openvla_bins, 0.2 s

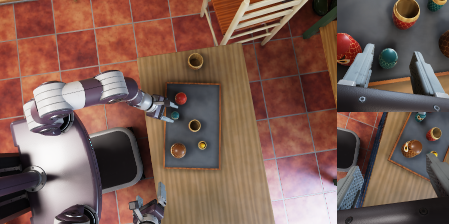R -64 291 1090, 1 -48 88, 78 -55 -31, 94. L 16 6 1333, 65 28 71, -30 95 -10, 54. Base. Camera 1416, 1 -11 -99

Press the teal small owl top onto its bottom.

128 128 128 128 128 128 255 129 128 129 128 128 128 147 128 128 128
